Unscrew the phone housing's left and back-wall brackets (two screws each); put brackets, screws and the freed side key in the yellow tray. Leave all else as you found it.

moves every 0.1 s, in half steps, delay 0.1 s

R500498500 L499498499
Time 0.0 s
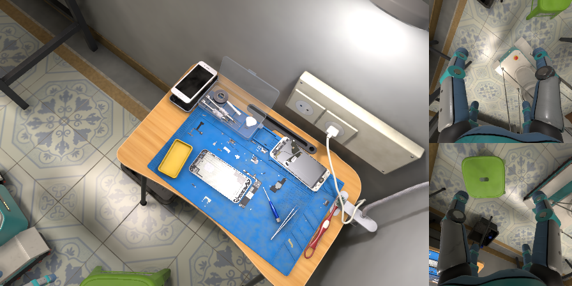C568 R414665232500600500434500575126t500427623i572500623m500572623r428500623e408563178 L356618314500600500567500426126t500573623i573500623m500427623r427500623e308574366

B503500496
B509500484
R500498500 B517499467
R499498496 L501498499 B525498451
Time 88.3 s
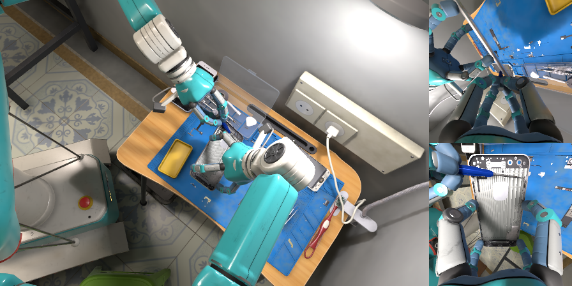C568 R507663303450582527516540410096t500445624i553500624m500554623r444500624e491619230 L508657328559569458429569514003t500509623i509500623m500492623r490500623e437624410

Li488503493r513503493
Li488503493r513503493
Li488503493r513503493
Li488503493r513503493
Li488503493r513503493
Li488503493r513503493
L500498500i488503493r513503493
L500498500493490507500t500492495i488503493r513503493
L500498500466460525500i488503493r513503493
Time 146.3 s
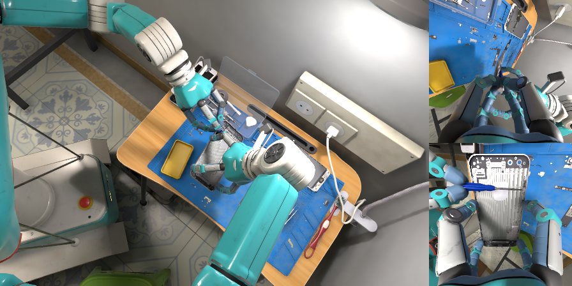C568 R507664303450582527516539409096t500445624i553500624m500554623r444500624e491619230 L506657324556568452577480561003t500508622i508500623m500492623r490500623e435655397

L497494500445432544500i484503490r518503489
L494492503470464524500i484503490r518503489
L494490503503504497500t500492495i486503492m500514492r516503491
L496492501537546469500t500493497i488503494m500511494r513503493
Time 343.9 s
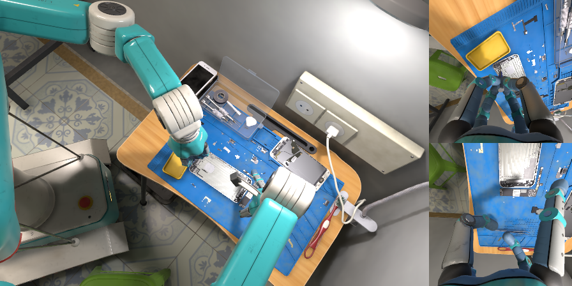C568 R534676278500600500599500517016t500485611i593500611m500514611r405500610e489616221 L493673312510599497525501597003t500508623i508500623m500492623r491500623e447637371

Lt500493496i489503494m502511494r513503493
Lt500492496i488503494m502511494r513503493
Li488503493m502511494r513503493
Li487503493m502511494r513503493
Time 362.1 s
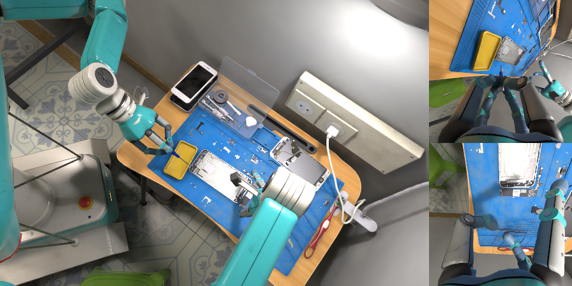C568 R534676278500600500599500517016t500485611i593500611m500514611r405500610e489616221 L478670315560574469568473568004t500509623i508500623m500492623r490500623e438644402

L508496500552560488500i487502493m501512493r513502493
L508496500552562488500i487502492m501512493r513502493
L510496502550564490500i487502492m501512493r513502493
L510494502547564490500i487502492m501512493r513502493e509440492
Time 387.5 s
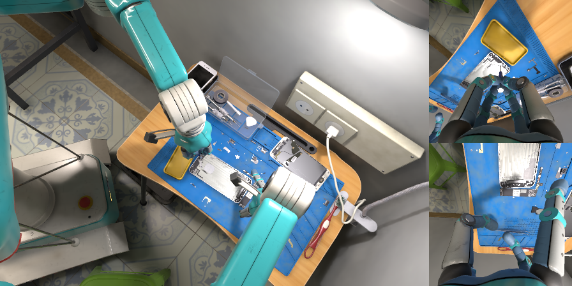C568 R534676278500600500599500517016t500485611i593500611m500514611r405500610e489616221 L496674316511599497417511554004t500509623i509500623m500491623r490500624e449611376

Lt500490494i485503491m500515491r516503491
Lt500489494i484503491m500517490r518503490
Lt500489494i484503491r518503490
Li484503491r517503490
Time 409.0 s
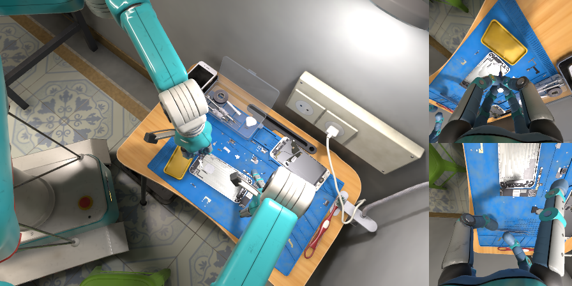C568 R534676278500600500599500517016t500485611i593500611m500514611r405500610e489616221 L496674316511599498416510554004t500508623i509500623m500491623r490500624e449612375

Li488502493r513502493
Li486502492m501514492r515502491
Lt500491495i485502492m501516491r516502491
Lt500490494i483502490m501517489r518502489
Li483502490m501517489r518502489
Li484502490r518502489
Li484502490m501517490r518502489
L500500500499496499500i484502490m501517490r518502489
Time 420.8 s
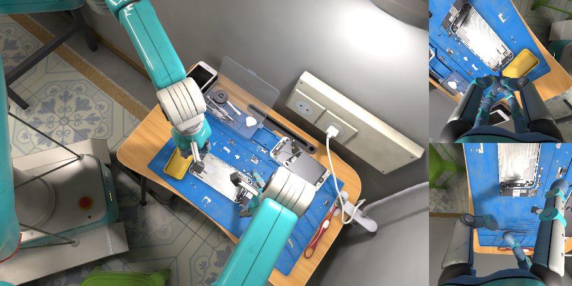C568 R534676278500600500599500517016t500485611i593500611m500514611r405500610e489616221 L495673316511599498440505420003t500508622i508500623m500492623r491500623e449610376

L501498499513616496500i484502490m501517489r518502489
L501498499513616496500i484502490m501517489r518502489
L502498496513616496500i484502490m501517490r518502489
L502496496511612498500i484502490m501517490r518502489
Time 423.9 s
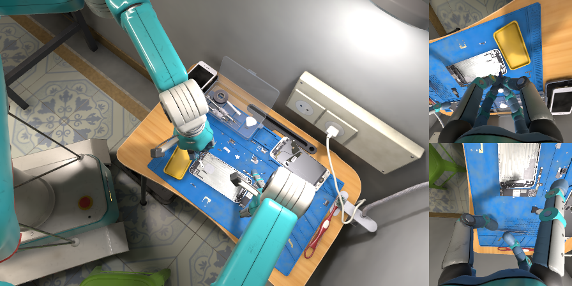C568 R534676278500600500599500517016t500485611i593500611m500514611r405500610e489616221 L496674316511599498401511503003t500508622i508500623m500492623r491500623e449612376

L493500501487378504500i484503491m501516490r518503490
L493500501487378504500i484503490m501517490r518503489
L494500500487378504500i484503490m501516490r518503489
L496500498487378504500i484503490m501516490r518503489
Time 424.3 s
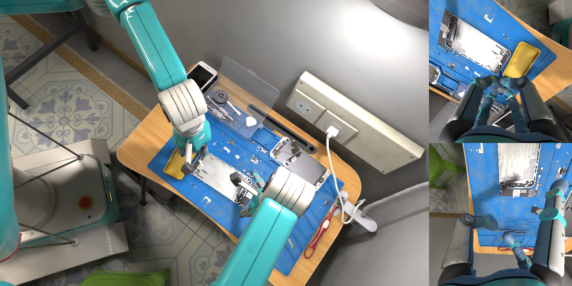C568 R534676278500600500599500517016t500485611i593500611m500514611r405500610e489616221 L495674316510599499435506424003t500508622i508500623m500492623r491500623e449612376

L496500498487378504500i484503490m501516490r518503489
L497500497487378504500i484503490m501516490r518503489
L497500497487378504500i484503490m501516490r518503489
L496500496487378504500i484503490m501516490r518503489e500492497
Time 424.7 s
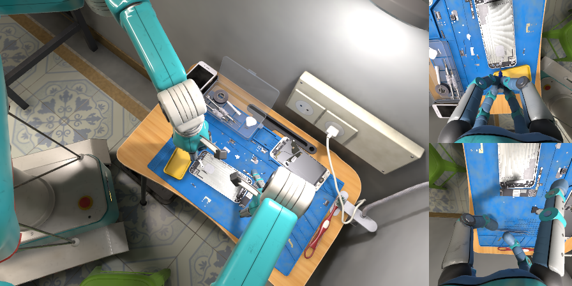C568 R534676278500600500599500517016t500485611i593500611m500514611r405500610e489616221 L495674316510600498518496402003t500508622i508500623m500492623r491500623e449611376

L497498494487378504500i484503490m501516490r518503489
L499498496487378504500i484503491m501516490r518503489
L500498497487378504500i484503491m501516490r518503489
L502498496487378504500i484503490m501516490r518503489
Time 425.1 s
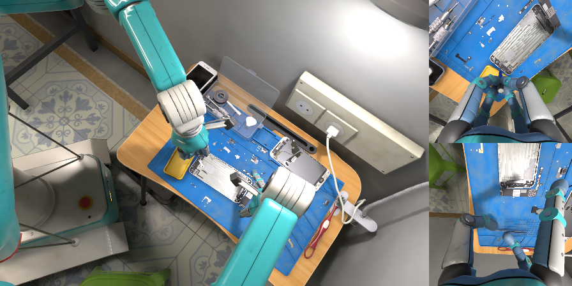C568 R534676278500600500599500517016t500485611i593500611m500514611r405500610e489616221 L494674315509600497588490453003t500508622i508500623m500492623r491500623e449610375

L503498497487378504500i484503490m501516490r518503489
L503498497487380504500i484503490m501516490r518503489
L503498497487380504500i484503490m501516490r518503489
L501500499488380505500i484503490m501516490r518503489
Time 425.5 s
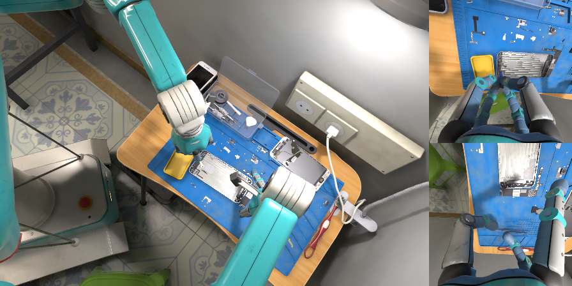C568 R534676278500600500599500517016t500485611i593500611m500514611r405500610e489616221 L495674315510599496592492539003t500508622i508500623m500492623r491500623e449609375

L503498500490386504500i484503490m501516490r518503489
L500492500493424501500i484503490m501516490r518503489
L499486499497474500500i484503490m501516490r518503489
L497486500504536499500t500491495i486503492m501514492r515503491
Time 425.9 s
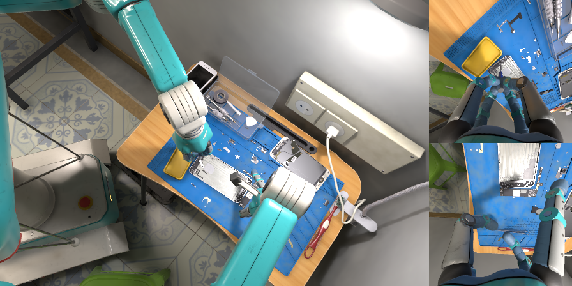C568 R534676278500600500599500517016t500485611i593500611m500514611r405500610e489616221 L495674315511599497540499592003t500508622i508500623m500492623r491500623e448608374

L497492500509586498500t500493496i489502494m501511494r513502493
L496498501511610498500i488502494m501511494r513502493
L496498501511616498500t500492496i487502493m501512493r514502492
L494498500513616496500t500491496i485503492m501514492r516503491
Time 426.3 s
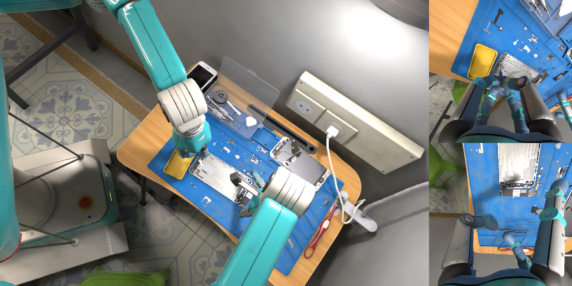C568 R534676278500600500599500517016t500485611i593500611m500514611r405500610e489616221 L495673315510599497578494562004t500509622i509500623m500491623r491500624e449608375

L496498501512616495500t500490494i484503490m501516490r517503489
L496498501513616496500i483503490m501517490r518503489
L497496506513614496500i483503490m501517490r518503489
L498496504511614498500i483503490m501517490r518503489
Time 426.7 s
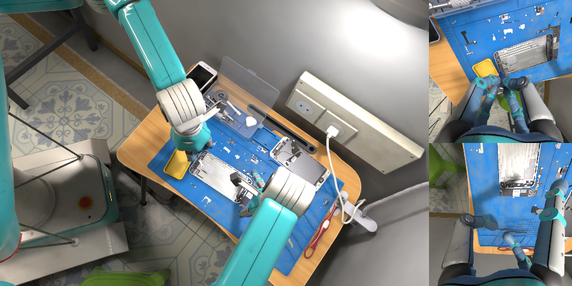C568 R534676278500600500599500517016t500485611i593500611m500514611r405500610e489616221 L494673315510599497598490481003t500508622i508500623m500491623r491500623e449609375

L498496504511616498500i483503490m501517490r518503489e498500504
L500498503513616496500i483503490m501517490r518503489
L500496503512616495500i483503490m501517490r518503489
L500498503511616498500i483503490m501517490r518503489
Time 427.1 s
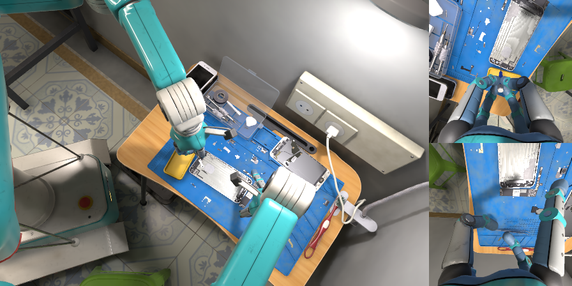C568 R534676278500600500599500517016t500485611i593500611m500514611r405500610e489616221 L494673316510600498550494413003t500508622i508500623m500492623r491500623e449610376

L503498503511616498500i483503490m501517490r518503489
L503496503513616496500i483503490m501517490r518503489
L503496503512614495500i483503490m501517490r518503489
L503496500511614498500i483503490m501517490r518503490
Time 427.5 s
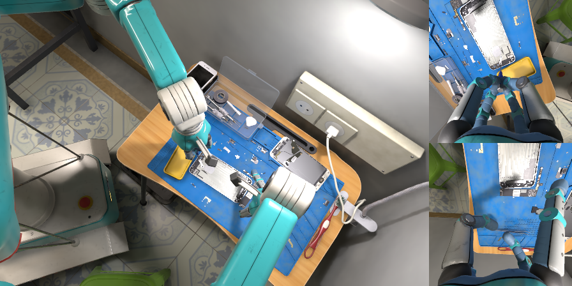C568 R534676278500600500599500517016t500485611i593500611m500514611r405500610e489616221 L495673317510599499467502405003t500508622i508500623m500492623r491500623e449611376

L504498499511616498500i483503490m501517490r518503490
L503498497513616496500i483503490m501517490r518503489
L500496497512616495500i483503490m501517490r518503489
L500496497513616496500i483503490m501517490r518503489
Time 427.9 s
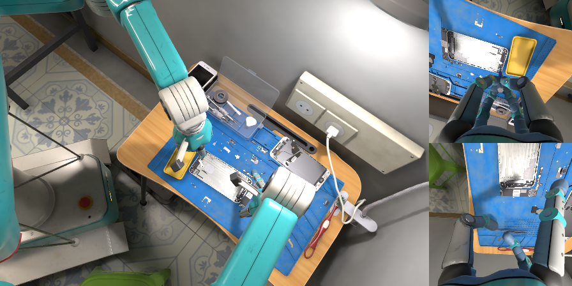C568 R534676278500600500599500517016t500485611i593500611m500514611r405500610e489616221 L496673317511599498408509462003t500508622i508500623m500492623r491500624e449612376

L502496496511614498500i483503490m501517490r518503489
L502496496509594498500i483503490m501517490r518503489
L500496497506566497500i483503490m501517490r518503489
L499498499504536499500t500491496i486503492m501514492r515503491
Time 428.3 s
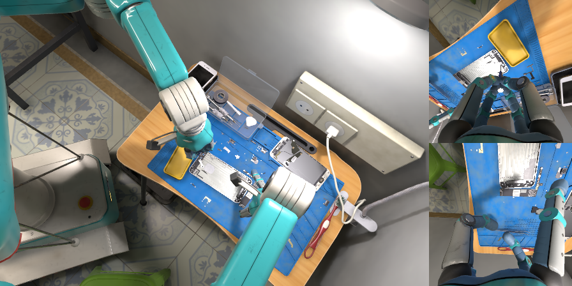C568 R534676278500600500599500517016t500485611i593500611m500514611r405500610e489616221 L496672316511599498409511539003t500508622i508500623m500492623r491500624e449612376

Lt500493496i488502493m501511493r513502492
L499498501501502499500i488502493m501511493r513503492
Li488503493m501512493r513503492
L500496500500500500500i487502493m501512494r513502493
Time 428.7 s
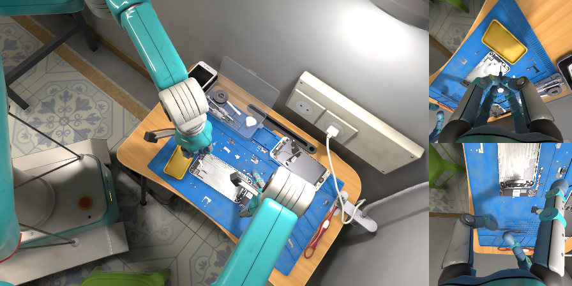C568 R534676278500600500599500517016t500485611i593500611m500514611r405500610e489616221 L496673316511599498416511554004t500509623i509500623m500491623r490500623e449613376

L499496499i487502493m501512494r513502493
Li487502493m501512494r513502493
L497500500i487502493m501512494r513502493e500494500
L497504500i487502493m501512493r513502493
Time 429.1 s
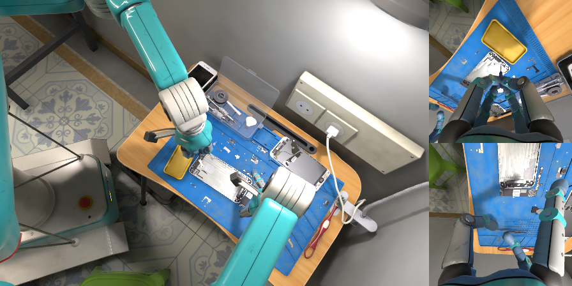C568 R534676278500600500599500517016t500485611i593500611m500514611r405500610e489616221 L496673316511599498416511554004t500509622i509500623m500491623r490500623e449612376

L499504499i487502493m501512493r513502493
L500504500i487502493m501512493r513502493
L500502500i487502493m501512494r513502493
Li487502493m501512494r513502493
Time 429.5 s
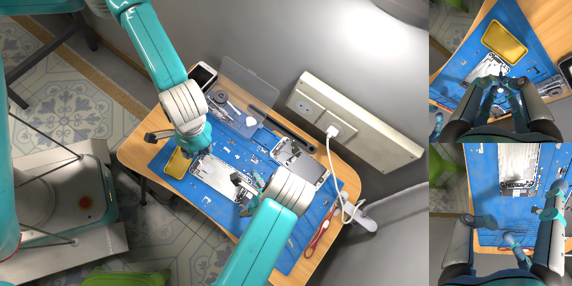C568 R534676278500600500599500517016t500485611i593500611m500514611r405500610e489616221 L496674316511599498416511554004t500509623i508500623m500491623r490500623e449612376

Lt500492496i486503492m501513492r515503492
Lt500491495i484503490m501515490r517503490
Lt500490494i483503489m501517489r518503489
Li483503489m501516490r518503489
Li484503490m501516490r518503489
Li484503490m501516490r518503489
L497500500500494500500i484503490m501516490r518503489
L497500500496456501500i484503490m501516490r518503489
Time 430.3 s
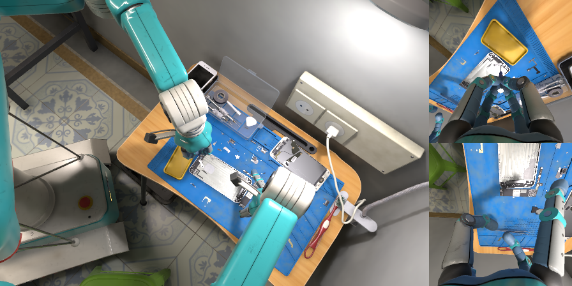C568 R534676278500600500599500517016t500485611i593500611m500514611r405500610e489617221 L496674316511599498416511553003t500508622i508500623m500492623r491500623e449612375

L497500503491410502500t500490495i484503490m501516490r518503489
L497500503487386504500i484503490m501516490r518503489
L497500503487380504500i484503490m501516490r518503489
L496500501487378504500i484503490m501516490r518503489
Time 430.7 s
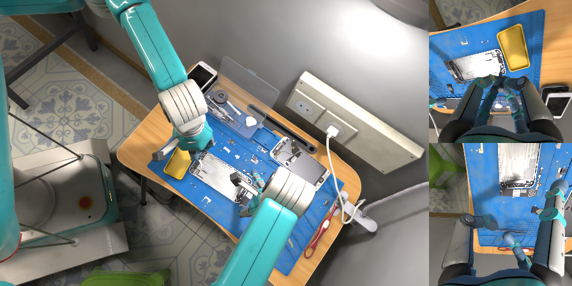C568 R534676278500600500599500517016t500485611i593500611m500514611r405500610e489617221 L496674316511599498401511492003t500509623i508500623m500492623r491500623e449612376

L496500501487378504500i484503490m501516490r518503489
L496500501487378504500i484503490m501516490r518503489
L496502501487378504500i484503490m501516490r518503489
L494500500487378504500i484503490m501516490r518503489
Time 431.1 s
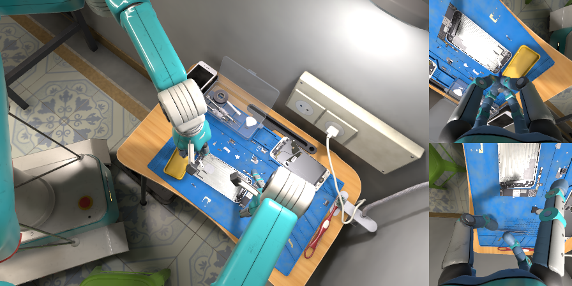C568 R534676278500600500599500517016t500485611i593500611m500514611r405500610e489617221 L495674316510599498444504418003t500509623i508500623m500492623r491500623e449612376

L496500498487376504500i484503490m501516490r518503489
L497500497487378504500i484503490m501516490r518503489
L496500496487378504500i484503490m501516490r518503489
L497500497488378505500i484503490m501516490r518503489
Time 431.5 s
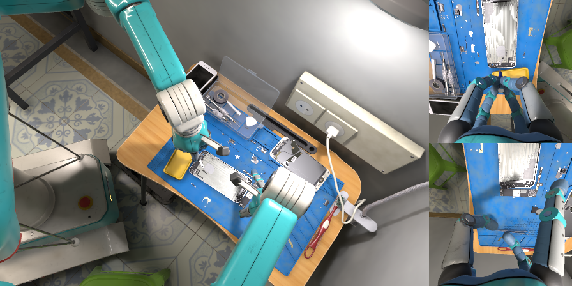C568 R534676278500600500599500517016t500485611i593500611m500514611r405500610e489617221 L494674316510599498528495404003t500509623i508500623m500492623r491500623e449612376

L497500497488378505500i484503490m501516491r518503489
L499500496487378504500i484503490m501516491r518503489
L500500494487378504500i484503490m501516490r518503489
L502500496487378504500t500490494i484503490m501516490r518503489
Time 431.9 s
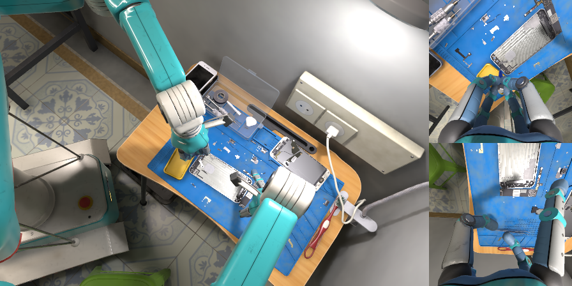C568 R534676278500600500599500517016t500485611i593500611m500514611r405500610e489617221 L494674315509599497592490462003t500508623i508500623m500492623r491500623e449611376

L503500497487378504500i484503490m501516490r518503489
L501500499487378504500i484503490m501516490r518503489e500490494
L503500500487378504500i484503490m501516490r518503489
L503500500487378504500i484503490m501516490r518503489
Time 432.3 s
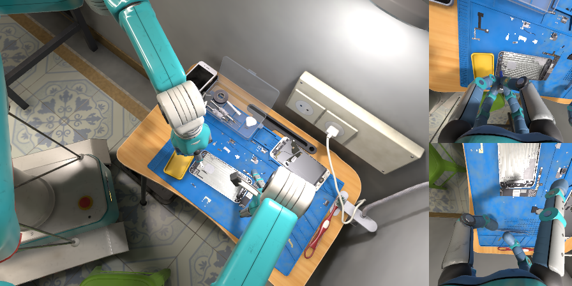C568 R534676278500600500599500517016t500485611i593500611m500514611r405500610e489616221 L495674314510599496587493548003t500508622i508500623m500491623r491500623e449610375

L504498502488384505500i484503490m501516490r518503489
L503494500493422504500i484503490m501516490r518503489
L499488499497474500500i484503490m501516490r518503489
L496488498504536499500t500492495i486503492m501514492r515503491
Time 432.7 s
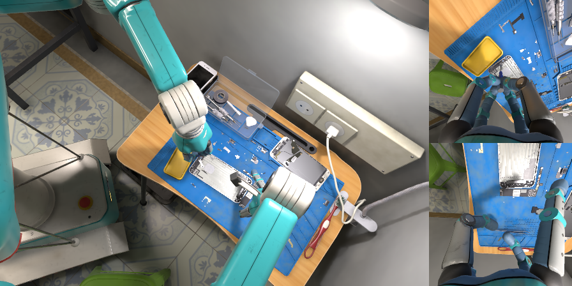C568 R534676278500600500599500517016t500485611i593500611m500514611r405500610e489616221 L495674315510599497538499592003t500508622i508500623m500492623r491500623e449608374

L494490500509586498500t500493496i489503494m501511494r513503493
L494496500511610498500i488503494m501511494r513503493
L496498501512614495500t500491496i486503493m501513493r515503492
L496498501512616495500t500490495i485503491m501515492r516503491
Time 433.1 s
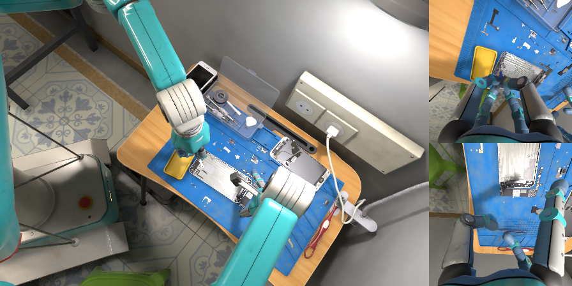C568 R534676278500600500599500517016t500485611i593500611m500514611r405500610e489616221 L495673314510599497585493553004t500509623i509500623m500491623r490500623e449609375

L497498503513616496500t500489494i483503489m501517490r518503489
L497496503513616496500i483503489m501517490r518503489
L497496503513614496500i483503490m501517490r518503489
L498498504513614496500i484503490m501517490r518503489
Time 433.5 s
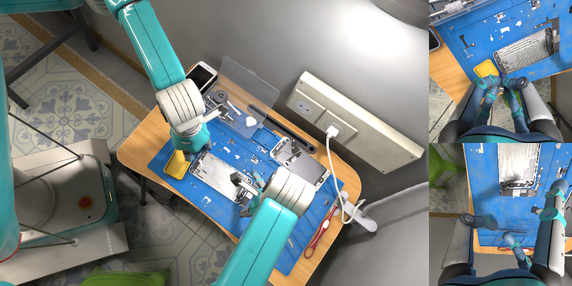C568 R534676278500600500599500517016t500485611i593500611m500514611r405500610e489616221 L494673315510599497595490470003t500508623i508500623m500491623r490500623e449610376

L500498503511616498500i484503490m501517490r518503489
L500498503511616498500i484503490m501517490r518503489
L500496503513616496500i484503490m501517490r518503489
L500496503513616496500i484503490m501517490r518503489
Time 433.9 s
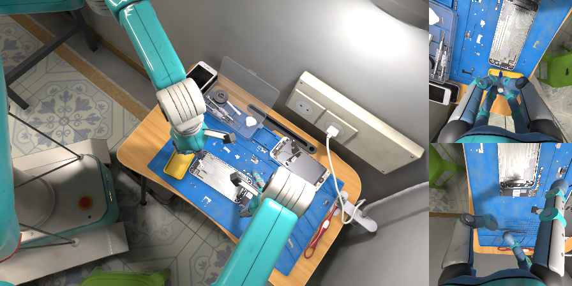C568 R534676278500600500599500517016t500485611i593500611m500514611r405500610e489616221 L494673316509600498540494409003t500508623i508500623m500491623r491500623e449611376

L500496503511616498500i484503490m501517490r518503489
L503498503511614498500i484503490m501517490r518503489
L504498502512614495500i484503490m501517490r518503489
L503496500512616495500i484503490m501517490r518503489
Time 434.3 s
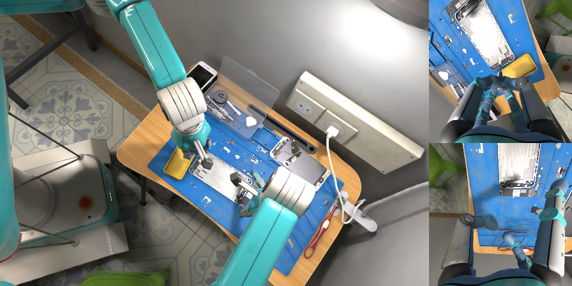C568 R534676278500600500599500517016t500485611i593500611m500514611r405500610e489616221 L495673316510600499458503409003t500508623i508500623m500491623r491500623e449612376

L503496500511616498500i484503490m501517490r518503489e500496497
L501496499511616498500i484503490m501517490r518503489
L502496496513616496500i484503490m501517490r518503489
L501498499513616496500i484503490m501517490r518503489
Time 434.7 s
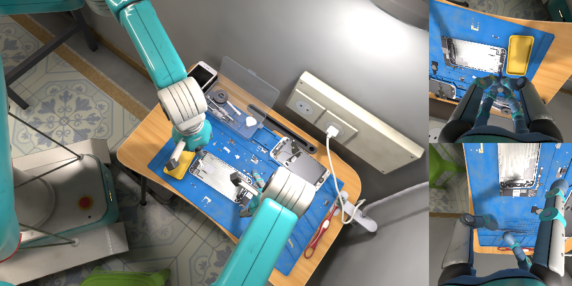C568 R534676278500600500599500517016t500485611i593500611m500514611r405500610e489616221 L495673316511599498404510472003t500508623i508500623m500491623r491500623e449611376

L502496496513612496500i484503490m501517490r518503489
L500496497509592498500i484503490m501517489r518503489
L500496497506568497500i484503490m501517489r518503489
L499498499504538499500t500491494i486503491m501514491r515503491
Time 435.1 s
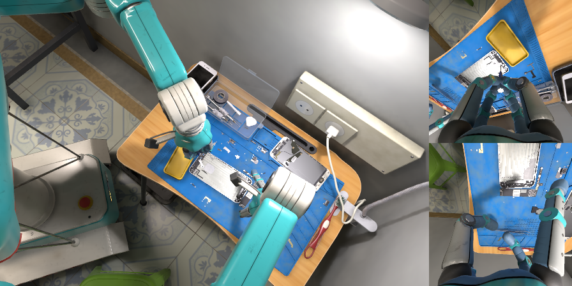C568 R534676278500600500599500517016t500485611i593500611m500514611r405500610e489616221 L496673316511599498411511544003t500508623i508500623m500492623r491500623e449612376

Lt500493496i488503494m501511494r513503493
Li488503494m501511494r513503493
Lt500492496i488503494m501512494r513503493
Li488503493m501512494r513503493
